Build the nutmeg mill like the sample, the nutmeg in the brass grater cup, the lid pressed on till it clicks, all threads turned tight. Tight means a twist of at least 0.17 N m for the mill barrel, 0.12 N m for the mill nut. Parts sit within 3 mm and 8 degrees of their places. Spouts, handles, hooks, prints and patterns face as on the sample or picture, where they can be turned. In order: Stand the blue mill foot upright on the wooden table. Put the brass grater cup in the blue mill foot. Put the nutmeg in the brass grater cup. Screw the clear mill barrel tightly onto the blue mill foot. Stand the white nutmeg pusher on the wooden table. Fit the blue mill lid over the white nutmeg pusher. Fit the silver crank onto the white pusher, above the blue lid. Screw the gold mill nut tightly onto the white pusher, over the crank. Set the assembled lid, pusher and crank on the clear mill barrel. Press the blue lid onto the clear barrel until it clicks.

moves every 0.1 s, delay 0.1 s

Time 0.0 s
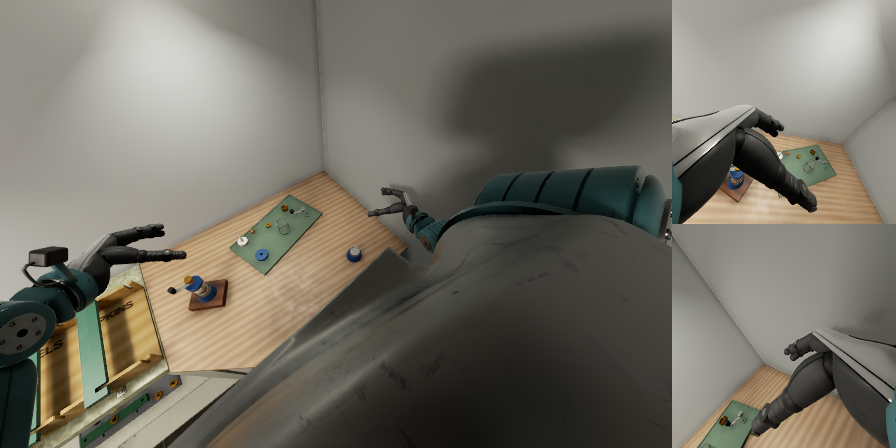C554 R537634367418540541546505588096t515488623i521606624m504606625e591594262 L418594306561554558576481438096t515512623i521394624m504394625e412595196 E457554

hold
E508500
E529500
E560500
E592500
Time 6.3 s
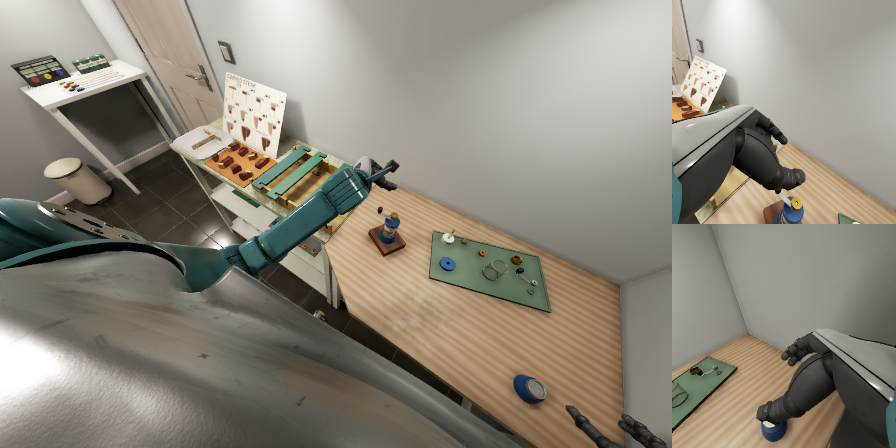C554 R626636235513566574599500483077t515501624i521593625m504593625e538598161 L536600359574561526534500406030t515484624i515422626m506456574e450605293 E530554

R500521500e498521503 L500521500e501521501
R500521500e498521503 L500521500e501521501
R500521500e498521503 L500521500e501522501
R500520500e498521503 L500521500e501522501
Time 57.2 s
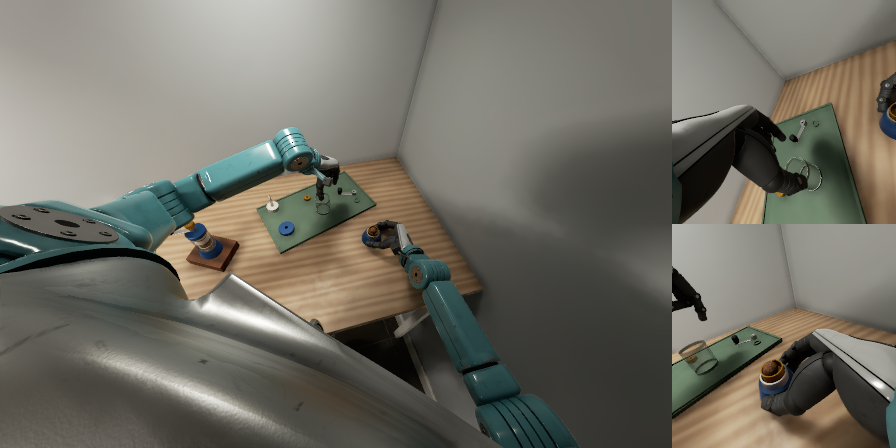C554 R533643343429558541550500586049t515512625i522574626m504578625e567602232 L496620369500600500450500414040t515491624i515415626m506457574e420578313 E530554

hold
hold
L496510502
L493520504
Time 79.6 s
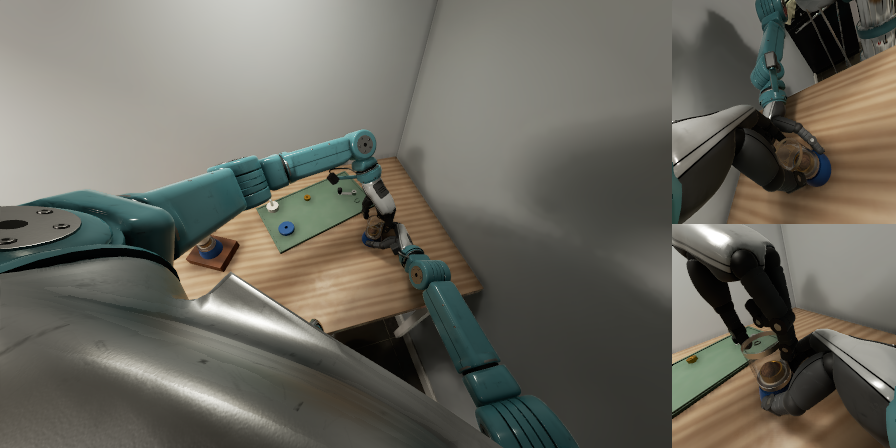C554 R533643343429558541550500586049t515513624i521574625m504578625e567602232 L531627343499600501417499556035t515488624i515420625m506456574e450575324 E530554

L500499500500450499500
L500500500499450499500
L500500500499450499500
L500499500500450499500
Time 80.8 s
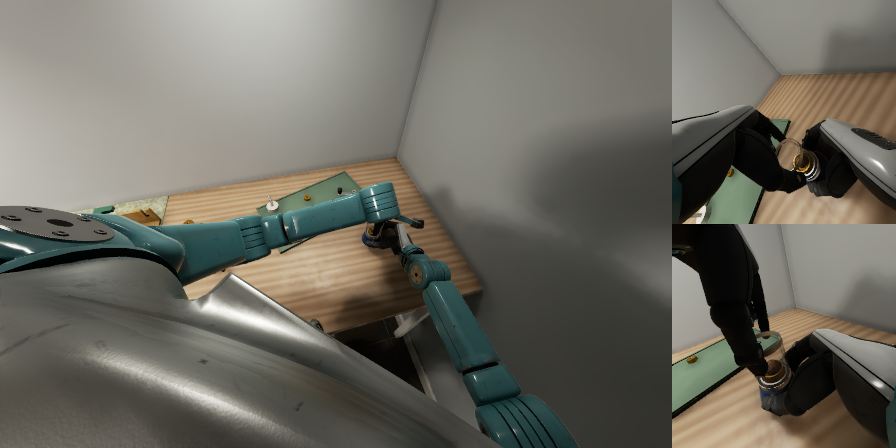C554 R533643343429558541550500586049t515513624i521574625m504578625e567602232 L531627344502600500506500400035t515488624i515420625m506456574e463595305 E530554

L500501499499458502500e546500480
L500501499500476501500t500496500i500505500
Lt501501500i501505500
L500501500500499501500t501497500i501504500
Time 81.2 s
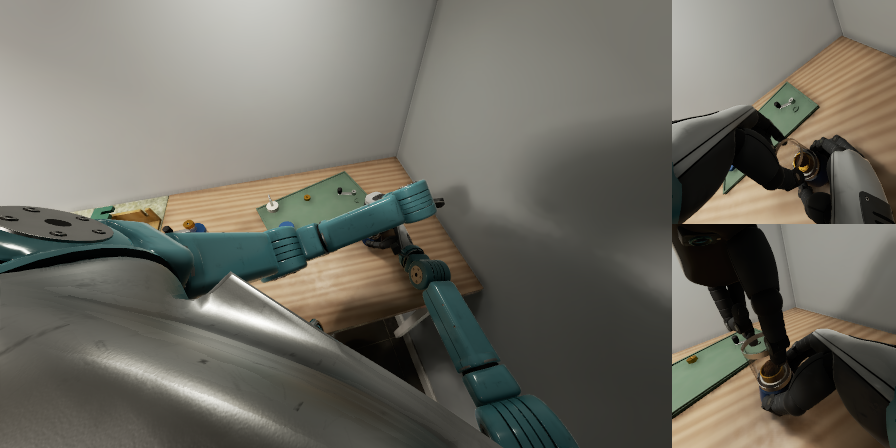C554 R533643343429558541550500586049t515513624i521574625m504578625e566602232 L531627343501600500552500414029t514484625i515425625m506456574e475595299 E530554

L500501499500506501500t501491499i501508499m500500498
L501501499500524501500t502484497i502513497m500500497
L501501500500540500500t501484497i501515497
L500501500500547500500t501483497i502517496m500500497
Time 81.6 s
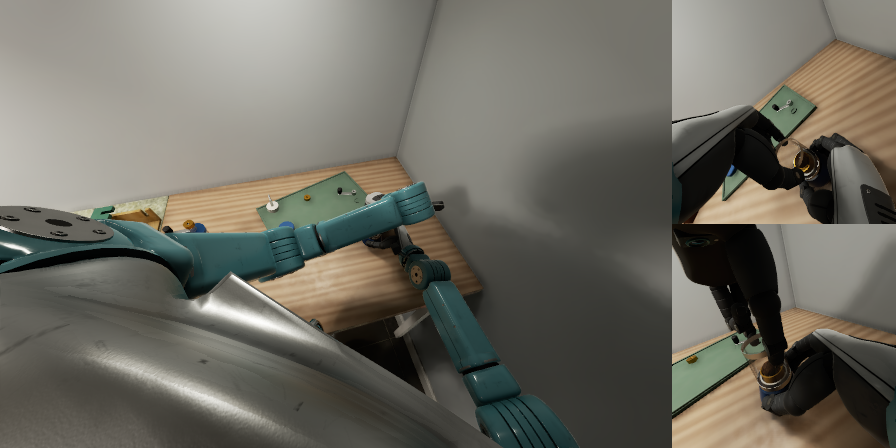C554 R533643343429558541550500586049t515513624i521574625m504578625e566602232 L531627343500600500531500405026t515482624i515426625m506456572e467596301 E530554

L500501500500548500500m500500497
L501500500500548500500m500500497
L501500499499548500500m500500497e458485519
L500501499499548500500
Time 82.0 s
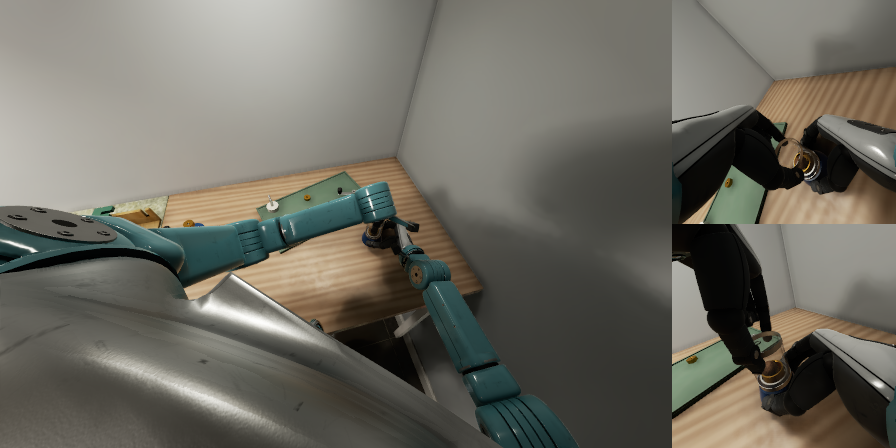C554 R533643343429558541551500586049t515513624i521574625m504578625e567602232 L531627343500600501460500408026t515482624i515426625m506456569e448593308 E530554

L500501500500548499500m500500497
L501501499500548499500
L501501499499548500500m500500497
L500501500499548500500
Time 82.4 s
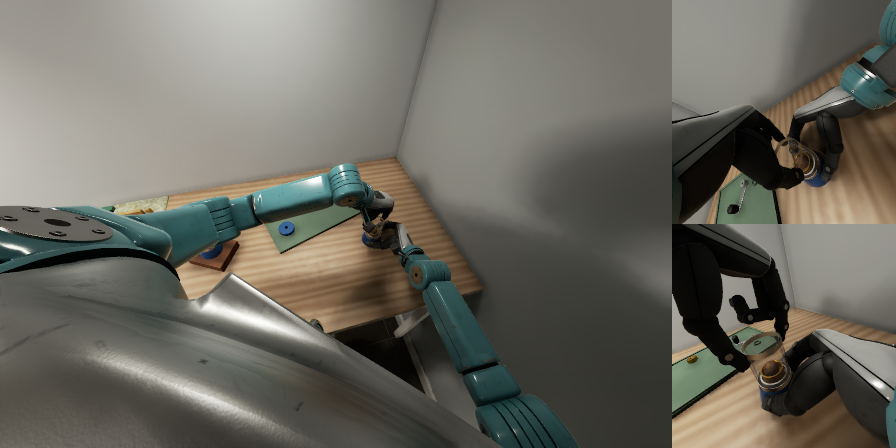C554 R533643343429558541550500586049t515512624i521574625m504578625e567602232 L531627343500600501410500457026t514482624i515426625m507456565e439583317 E530554

L500501500499548500500
L500501499500548500500i502516497m500499498
L500501499500542499500
L500500499499524499500
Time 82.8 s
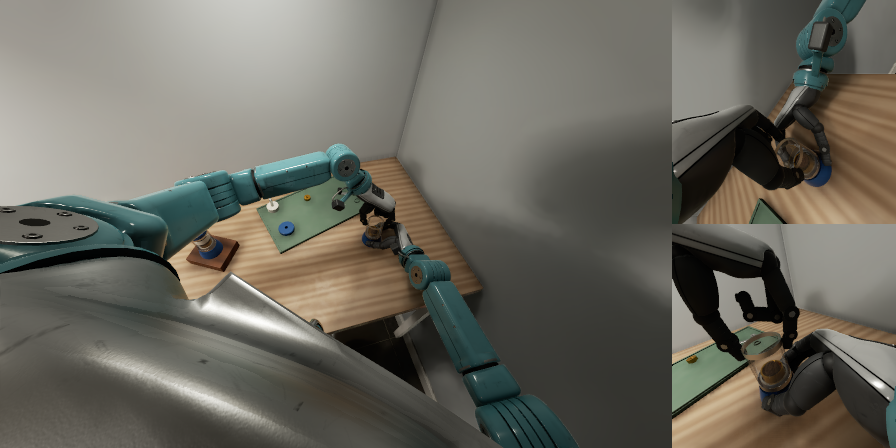C554 R533643343429558541551500586049t515512624i521574625m504578625e567602232 L531627343500600501403500525026t515482624i515426625m507456563e445577323 E530554

L500500499500508500500
hold
hold
L500501499500523500500
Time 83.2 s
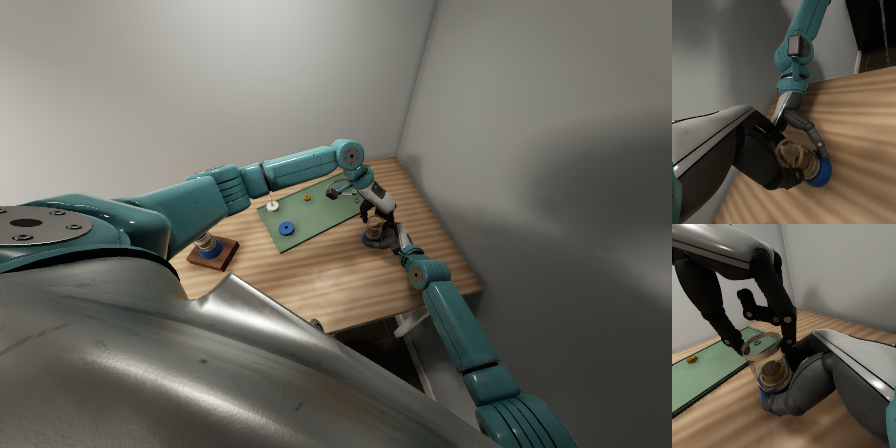C554 R533643343429558541551500586049t515512624i521574625m504578625e567602232 L531627343500600500408500538027t515482624i515426625m507455562e447576323 E530554

L500502499500546500500
L501502500500554501500
L500501499500551500500t501488498i501512498
L500501499500532500500t500496500i500504500
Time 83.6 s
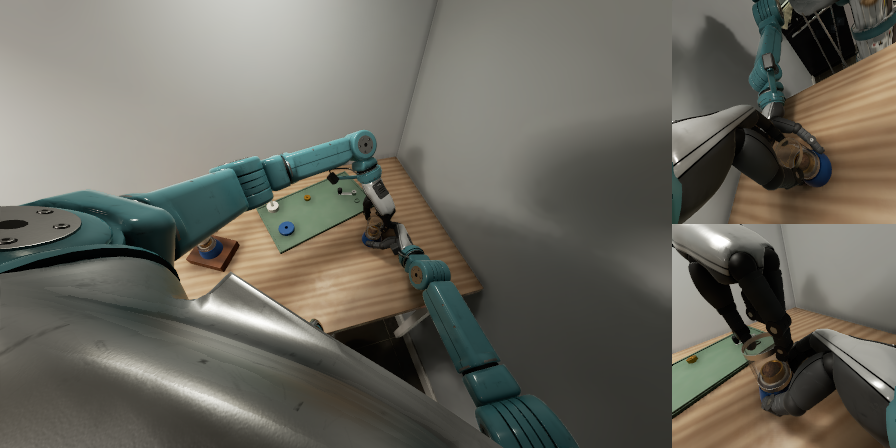C554 R533643343429558541551500586049t515512624i521574625m504578625e567602232 L531627343501600500448500585027t515482624i515426625m507455562e468570325 E530554

L500501500500512501500t499500500i500499500
Lt499501500i500498500
L500501500t500501500i501498500
Lt500502500i500498500
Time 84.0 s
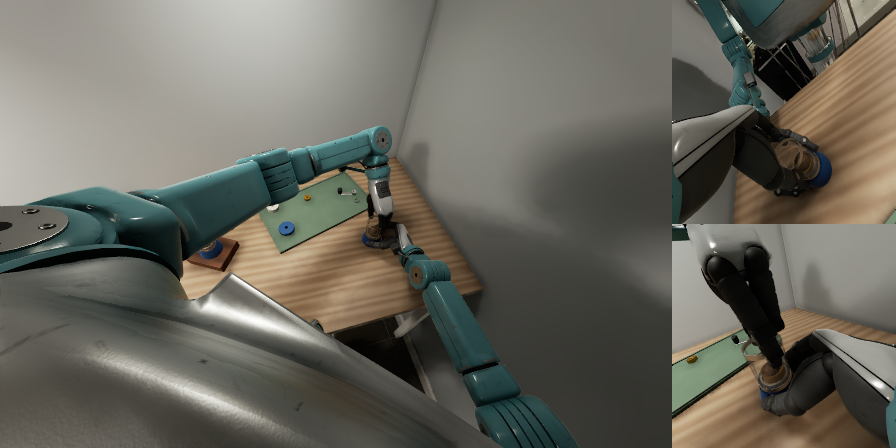C554 R533643343429558541551500586049t515512624i521574625m504578625e567602232 L531627343500600500465500594030t514485624i515424625m507455562e472568325 E530554

Lt500504500i500495500m500501502
Lm500501506
Lt501502500m500502507
Lt501500500m500501507
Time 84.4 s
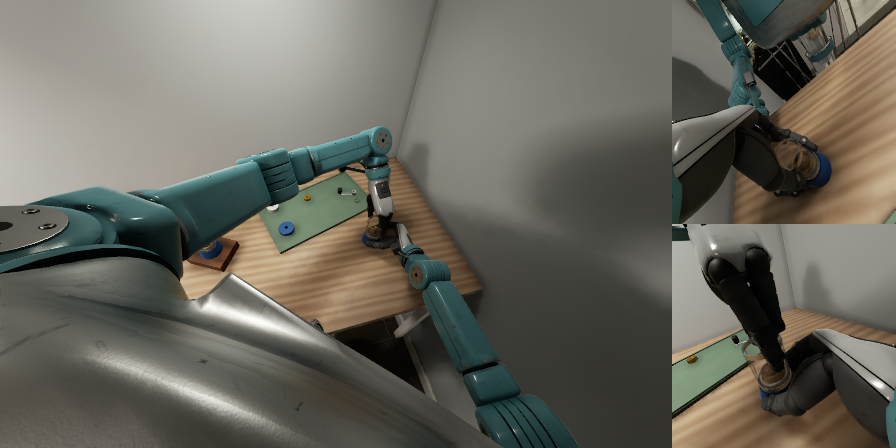C554 R533643343429558541551500586049t515512624i521574625m504578625e567602232 L531628343500600500465500594035t514488624i515420625m507456566e472568325 E530554

Li500499500m500500506
hold
L500499500500496500500m500499503
L500500500500479500500
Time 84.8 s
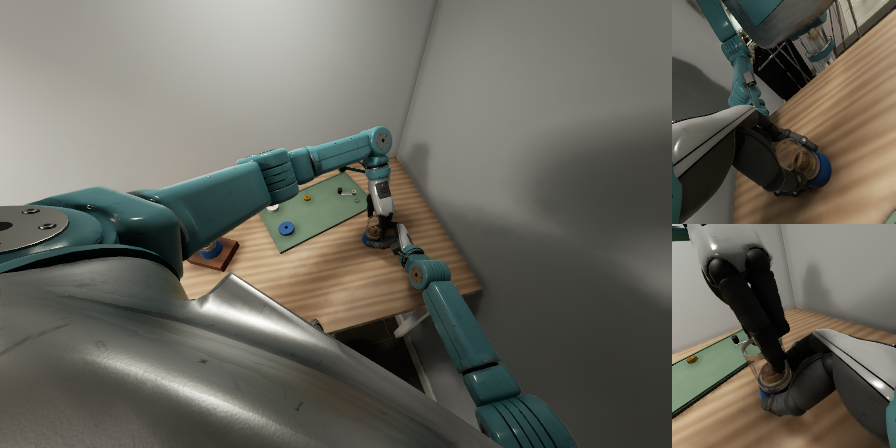C554 R533643343429558541551500586049t515512624i521574625m504578625e567602232 L531628343500600500464500593035t515488624i515419625m507457573e471569325 E530554

Rt500531493i500479494 L500500501500461500500
L499500501500452500500
L500499501500450499500
L501499500500450499500
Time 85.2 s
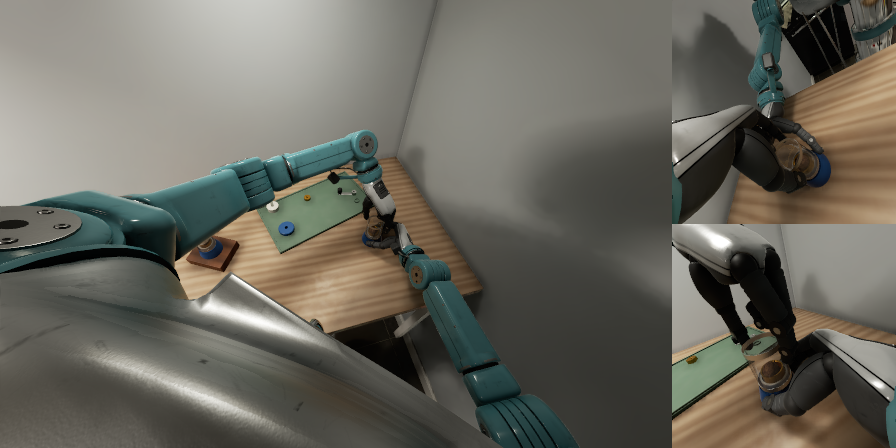C554 R533643343429558541551500586048t514513624i521574625m504578625e567602232 L531628343499600500419499559035t515488624i515419625m507456574e451576323 E530554

L500499500500450499500
L500500500500450499500
L500500500499451499500
L500500500499451500500
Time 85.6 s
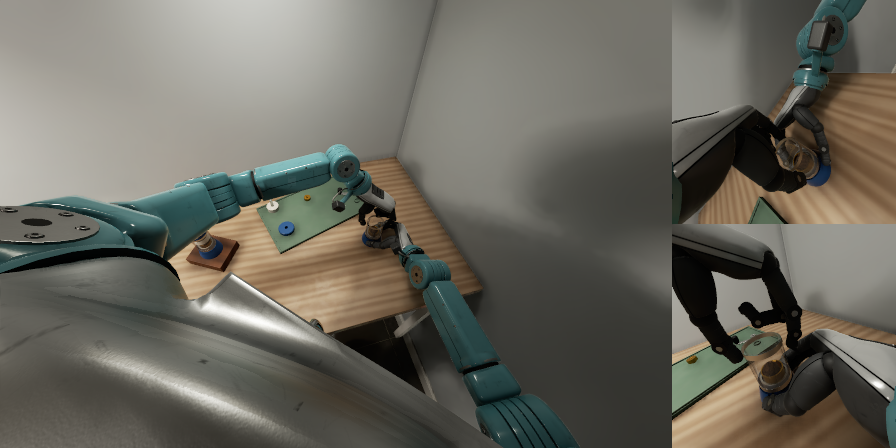C554 R533643343429558541550500586048t514513624i521574625m504578625e567602232 L531628343500600501401500489035t515488624i515419625m507456574e439581319 E530554

L500500500500450500500
L501499501500449500500
L500500501500449500500
L500500501500450500500e534519483
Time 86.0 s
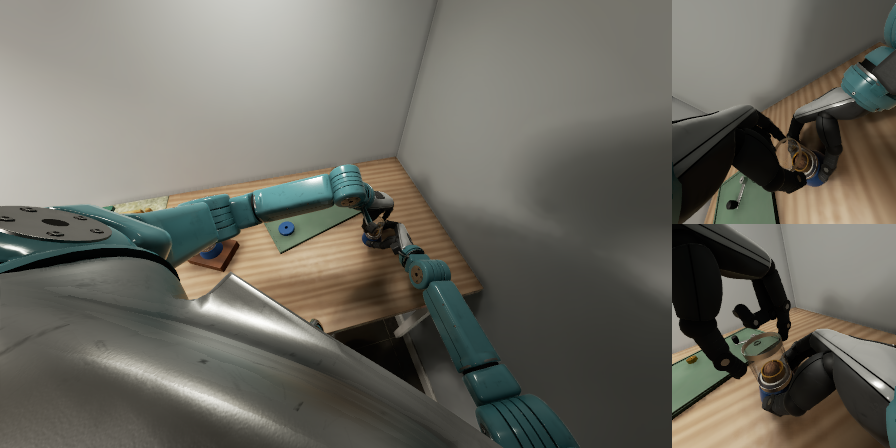C554 R533643343429558541550500586048t514513624i521574625m504578625e567602232 L531627343500600499434500425035t515488624i515419625m507456574e445590311 E530554

L499501500500450501500
L499501500500449501500
Rt502531494 L499501500500449501500t500497500i500503500e549506484
L499501499500451502500t500495500i500505500
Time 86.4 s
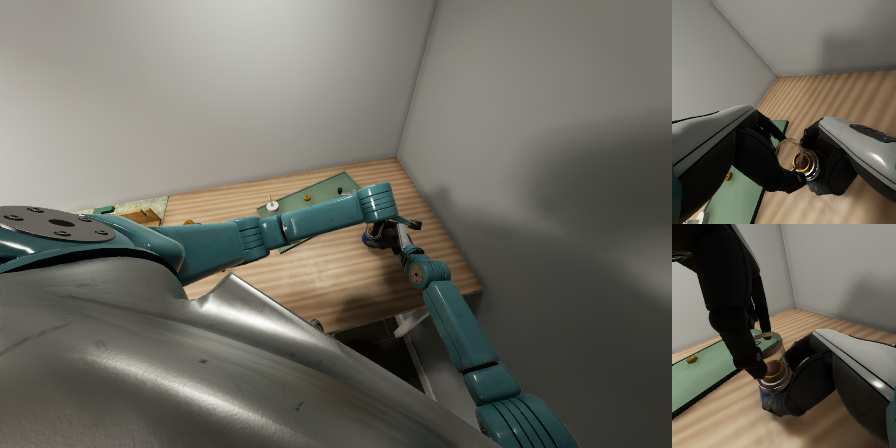C554 R533643343429558541550500586048t514513624i521574625m504578625e567602232 L531627343502600500503500400035t515488624i515419625m507456574e463595304 E530554

L500500499500456502500t500495500i500505500
L500500499499473502500t500496500i500505500
L500501499499490501500t500501500i500505500
Lt501498500i501503500
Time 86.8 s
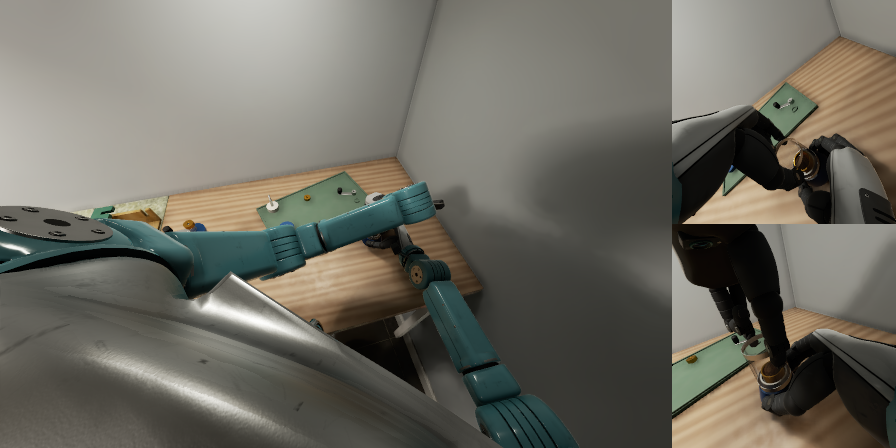C554 R533643343429558541550500586049t515512624i522574625m504578625e566602232 L531627343500600500551500414029t514484624i515424625m507456574e475594300 E530554

L500501499500503500500t501491499i501508499m500500498
L501501500500521500500t502484498i502513498m500500497
L501501500500540500500t501484497i501515497
L500501500500548500500t501483497i501517496m500500497
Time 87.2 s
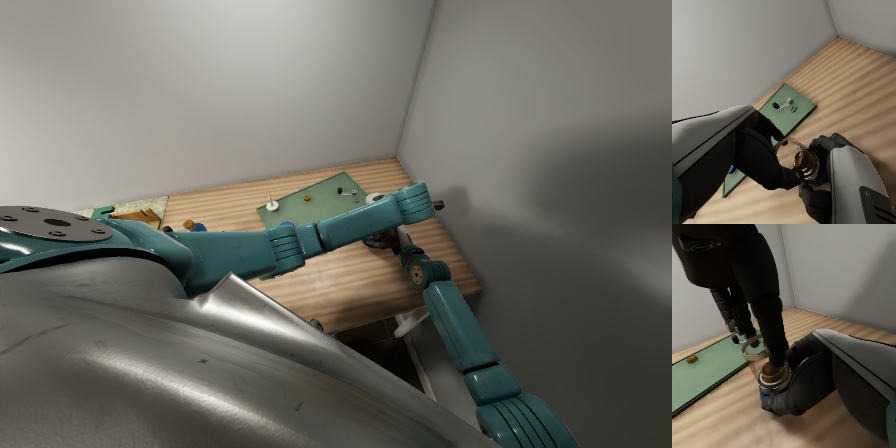C554 R533643343429558541550500586049t515512625i521574625m504578625e566602232 L531627343500600500533500406027t515483624i515425626m507456572e467596302 E530554

L500501500500549500500m500500497
L501501500500550500500m500500497e453490519
L500500500500550500500i503516497m500500497
L500500499499550499500
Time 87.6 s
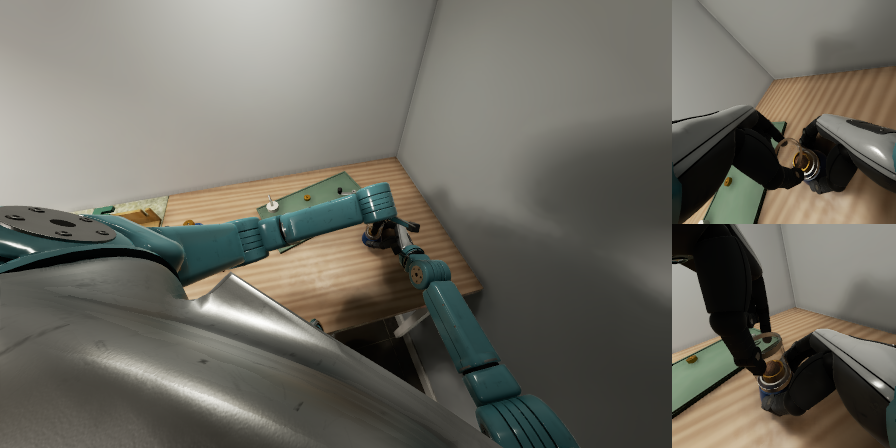C554 R533643343429558541550500586049t515512625i521574625m504578625e567602232 L531628343499600500460500408026t515482624i514426625m507456568e448592310 E530554

L501501499499550499500m500500497
L501501500499549500500
L500501500499549500500m500500497
L500501500499550499500
